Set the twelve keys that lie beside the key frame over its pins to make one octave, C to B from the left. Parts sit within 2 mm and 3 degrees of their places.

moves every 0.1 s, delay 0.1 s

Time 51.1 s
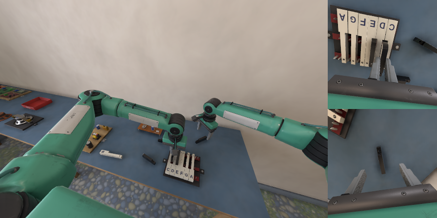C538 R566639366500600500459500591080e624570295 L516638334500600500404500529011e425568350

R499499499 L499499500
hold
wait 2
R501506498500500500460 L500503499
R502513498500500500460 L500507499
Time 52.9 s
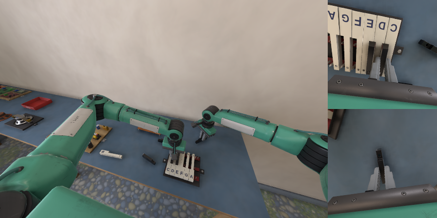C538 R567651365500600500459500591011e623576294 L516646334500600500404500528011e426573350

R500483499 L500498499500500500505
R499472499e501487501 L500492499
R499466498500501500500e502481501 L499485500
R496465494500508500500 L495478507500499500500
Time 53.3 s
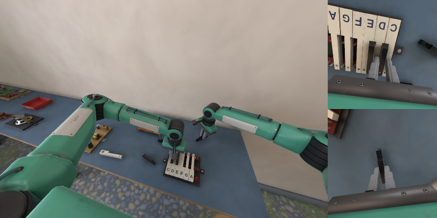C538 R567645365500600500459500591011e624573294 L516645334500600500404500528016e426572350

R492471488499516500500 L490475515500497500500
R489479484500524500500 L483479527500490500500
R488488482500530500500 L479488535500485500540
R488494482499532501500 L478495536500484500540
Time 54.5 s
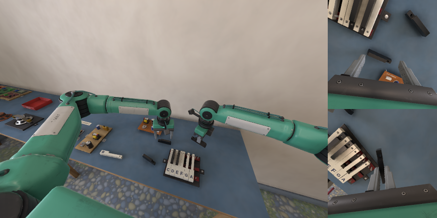C538 R553630345500600500571500570011e628568292 L502635357500600500400500500080e410566346

R487500480500533501500
R487501480500533501500
R487502480499532500500
R487504481499532500500e496504503
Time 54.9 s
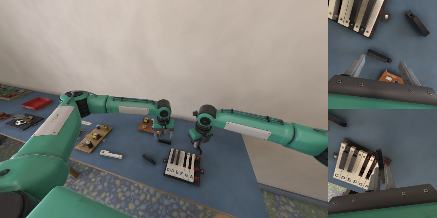C538 R547630337500600500596500528011e627570292 L502635357500600500400500500080e411566346

R488506482500532500500
R488510481500528500500
R489515482500522500500
R493516489500513500500
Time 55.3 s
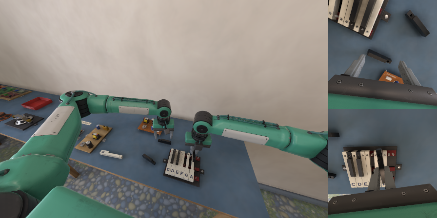C538 R541633329500600500598500482011e626572293 L502635357500600500400500500080e411566346

R497513495
R499507498
R500502499
hold
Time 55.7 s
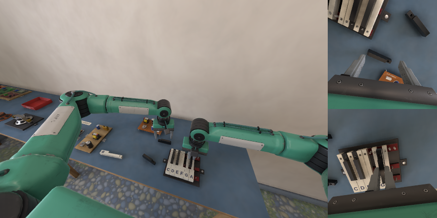C538 R539639326500600500596500471011e625577294 L502635357500600500400500500080e411566346

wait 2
R501502500
R501506501
R501507500
R500507499501500500500
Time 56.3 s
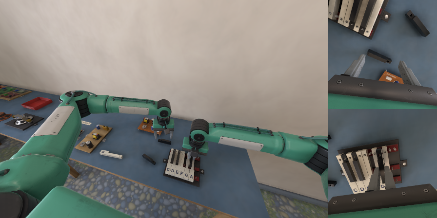C538 R539640327500600499596500471011e625577293 L502635357500600500400500500080e411566346

R500507499
R500507499
R500507500
R500507500
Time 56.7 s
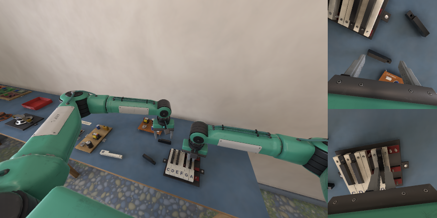C538 R539644327500600500596500471011e625579293 L502635357500600500400500500080e411566347

R500506499
R500506499
hold
hold
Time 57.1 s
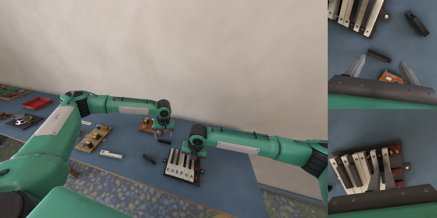C538 R539647327500600500596500471011e624581293 L502635357500600500400500500080e411566346

hold
R500501499500500500510 L493499502500496500500
R501500499500500500505 L486499506500491500500
R500494499 L479499509500481500500e485498494
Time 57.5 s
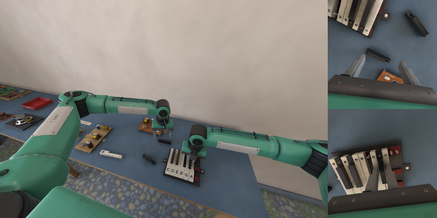C538 R539647327500600500596500471021e624581293 L500635358500600500400500496080e409566346

R499485499 L476499510500472500500e480497492
R497476502500498500500 L474499511501467500500
R495471506500494500500 L475499511501466501500
R491478514500484500500e488483512 L475499512500466501500
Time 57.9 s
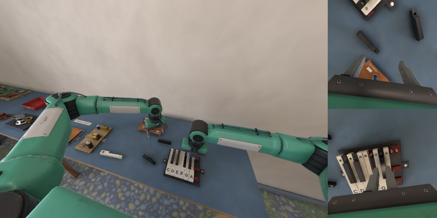C538 R539640328500600500596500474016e624578294 L490635363500600500411500455080e401566342

R486489521500474500540 L475499512500467500500
R483495524500469500540 L474499512500467500500
R483497523500468500540 L475499511500470500500e487498492
R484498523500468500533 L480499509500479501500
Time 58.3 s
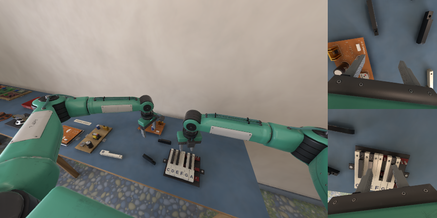C538 R533635337500600500599500513058e618573299 L479635369500600500444500417080e393567338

R485498522501469500500 L487498506500490501500
R485498523501469500500 L493499503
R485498522500472500500 L498499500
R488499518500481500500
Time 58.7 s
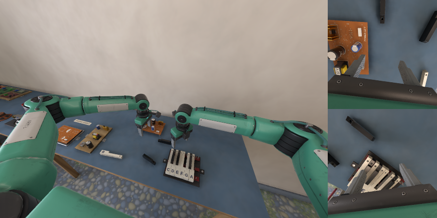C538 R526635348500600500582500557080e608572305 L473635372500600500457500410080e389566335

R492499512501491501500
R496499506501497501500
hold
hold
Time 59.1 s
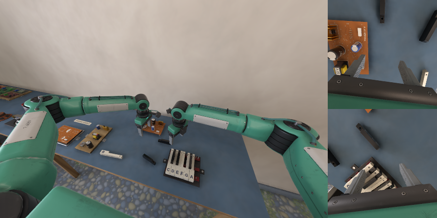C538 R522635353500600500574500567080e603572307 L473635372500600500457500410080e389566335

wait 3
R501499498 L501499498
hold
hold
R501499499
hold
B499500501
B493501510
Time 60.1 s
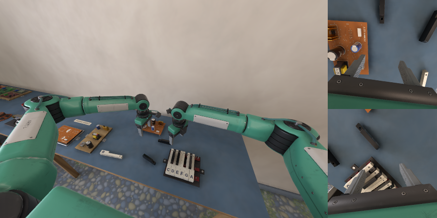C538 R522635352500600500574500567080e603572307 L473635371500600500457500410080e389566335

B483502527
B473503544
L498497496501500499500 B466503555
B463503558
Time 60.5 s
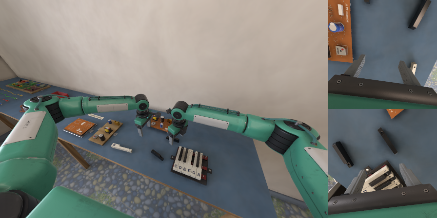C538 R522635352499600500574501567080e605572306 L473635371499600500457499410080e391565338

B466503554
B474503542
B484502527
hold
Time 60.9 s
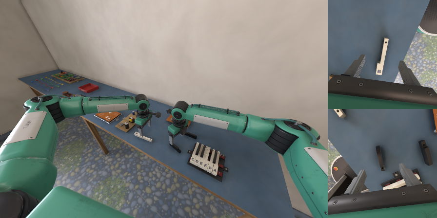C538 R523635353500600500574500567080e605572308 L474635372500600500456500410080e391566338

hold
hold
hold
hold
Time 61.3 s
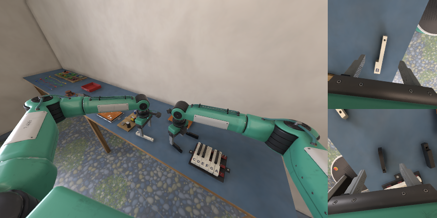C538 R523635352500600500574501567080e602572307 L473635371500600500456500410080e388566335

L499498498
hold
hold
hold
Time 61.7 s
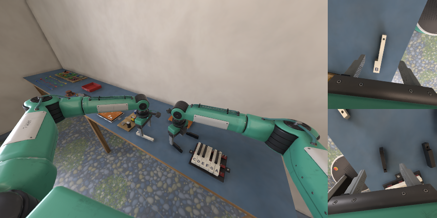C538 R523635353500600500574500567080e603572307 L473635372500600500456500410080e388566335

hold
R501504498500500500460 L500503499
R502511499500500500460 L501508500
R502520500500500500460 L502513500
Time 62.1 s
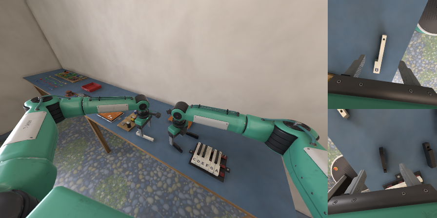C538 R523636352500600500574500567071e603572307 L473636372500600500456500410080e389566335

R502525499500500500469 L502515500
R502525498 L501513500
R501520499 L500509500
R500515499 L500504499
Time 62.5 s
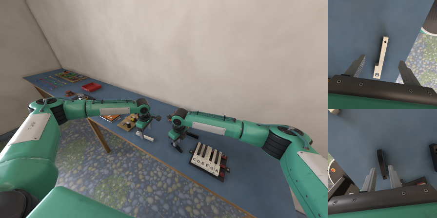C538 R523647352500600499574500567029e602578307 L474642372500600500456500410080e390569336

R500510499501500500494
R501505498
R501501499500500500477
hold
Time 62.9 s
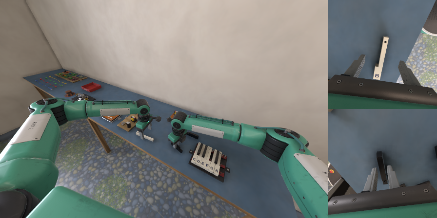C538 R523651352500600500574500567014e602581306 L474643372500600500456500410080e390569336

hold
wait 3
R500497498
R500491498
R501483499e501488502
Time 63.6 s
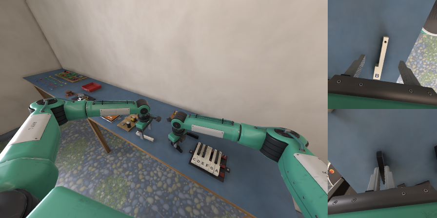C538 R523650352500600500574500567011e602581306 L474643372500600500456500410080e390569336

R501472499
R502463498500499500500
R510465495500491500500
R519471493500481500500
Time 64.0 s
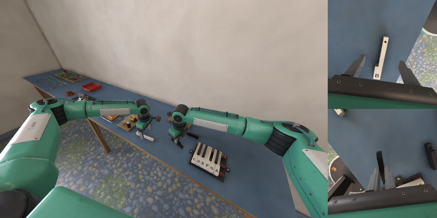C538 R524637352500600500573500569011e603574307 L474643372500600500456500410080e390569336

R525481491500474500500
R528488490500469500500
R528494489500468500500e522493488
R529496490500467500500
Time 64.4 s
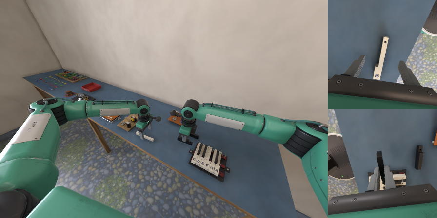C538 R535630348500600500539500592011e613569303 L474643372500600500456500410080e390569336

R530497490500466500500
R529499489500467499500
R529499489500467499500
R530499489500467500500e521496483
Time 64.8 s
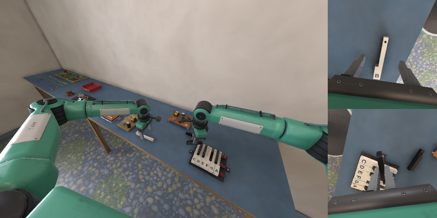C538 R547630344500600500488500599011e624567296 L474643372500600500456500410080e389569336

R530500490500467500500e521496482
R530501490500466500500e522498480
R529502489500467500500e518499482
R528504489500468500500
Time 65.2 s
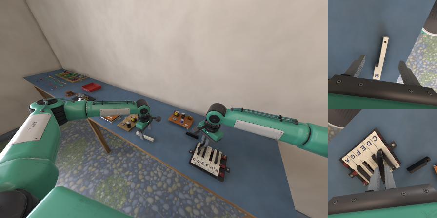C538 R560630340500600500442500581011e634566287 L474643372500600500456500410080e389569336

R528507490500472500500
R527511491500478500500
R518513493500487499500
R507513496
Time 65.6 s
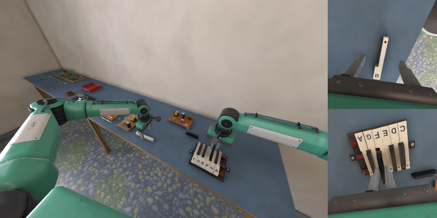C538 R572634336500600500416500554011e641566278 L473643372500600500456500410080e389569336

R501508499
R500502500501500500500
hold
hold
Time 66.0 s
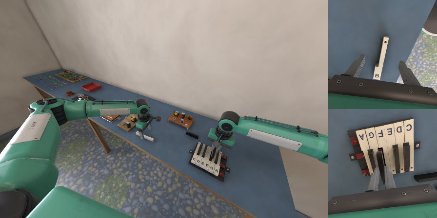C538 R573637336500600500415500552011e642568277 L474643372500600500456500410080e389569336

R499504498500500501500 L500505499500500500460
R497510497 L499513499500500500460
R498511498500499500500 L499519499500500500460
R499509499 L499520500501500500470
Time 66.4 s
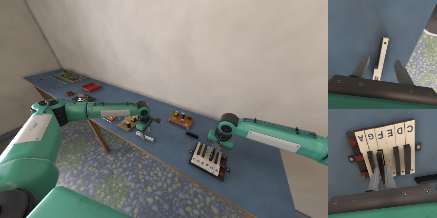C538 R572640335500600500415500552011e642570277 L473647372500600500456500410049e390571336

R500507499500500500500 L499517499
R500507499 L500511499500500500484
R500508499 L500505499
R500508498 L500502499500500500476
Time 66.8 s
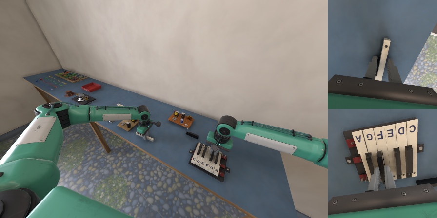C538 R572644335500600500414500552011e642572277 L473654372500600500456500410024e390574336

R500508498e498501502 Le502497502
R499507498
R499504499
hold
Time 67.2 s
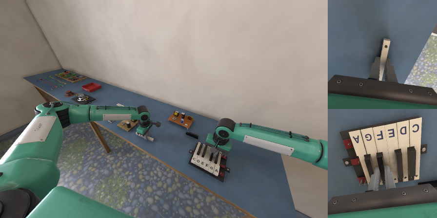C538 R572647335500600500414500552011e641572278 L473654372500600500456500410011e391573336

hold
hold
R499501498500500500510 L500492499
R499500498500500500505 L500483499
R500494498 L500471499
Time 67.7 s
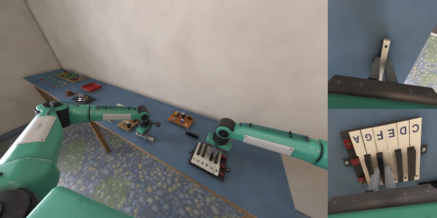C538 R572647335500600500414500552012e641572278 L473653372500600500456500410011e390573336

R501485499 L503462498500499500500
R504476500 L516462492500494500500
R509471502500502500500 L531469486500489500500
R526478508500508500500 L542480482500485501500e531495518
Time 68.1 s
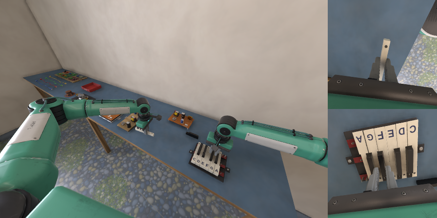C538 R572641335500600500414500552016e642570277 L476639371501600500460500408011e390568337

R541488514500513501540 L547490480500483501500e538497520
R548494517500516500540 L549496479500481500500e541499519
R548497516500517500540 L549498479500481499500
R548498516500517500539 L547498479500481499500
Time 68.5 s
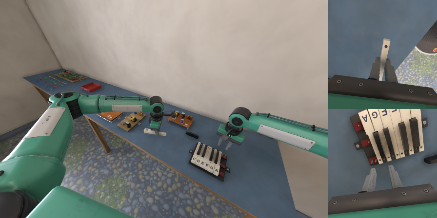C538 R587635341499600500425500566041e646566271 L495633363499600500485500401011e405566344

R548499516500517500500e505498492 L547499479500481500500
R547499517500517499500e503497495 L548499479500481500500
R546499517501517499500e502499496 L548499479500481500500
R541500514501514500500 L548500479500482500500
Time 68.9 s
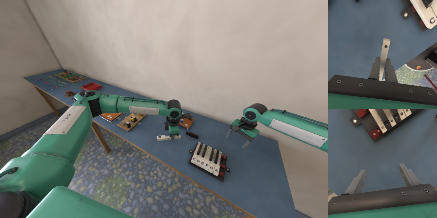C538 R609635348499600500444500583080e649566266 L517633354500600500514500401011e424568350

R533499511500511500500 L548499479500482500500
R523498508500507499500 L547499479500481499500
R514498505 L547499480501481499500
R506498502 L547500480501481500500e551504495
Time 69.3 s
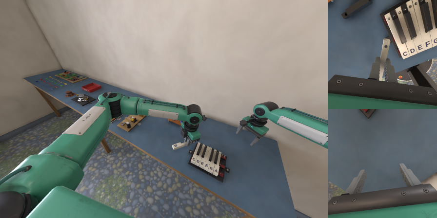C538 R624636353499600500460500591080e649567265 L538634345500600500541500409011e445571351

L548499479500481500500e550501493
L547499479500482499500
L547499480501482499500
L547501480501481499500
